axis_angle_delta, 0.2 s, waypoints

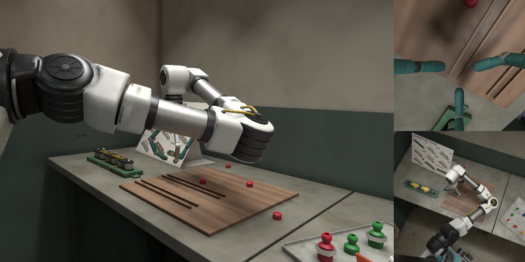R 317 -504 50, 1 -2 -100, -36 93 -3, 45, tips 0 -29 168, 25 15 167, -25 15 167. Base. Camera -530 -242 285, 92 -37 -13, -37 -93 2

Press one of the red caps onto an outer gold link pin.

position: -5.2 -4.4 -1.3; rotation: 0.74 0.40 -0.54 0.9; thumb: 0.0 0.0 0.0; index: -0.1 0.0 0.0; middle: 0.0 0.0 0.0
base: 0.0 0.0 0.0
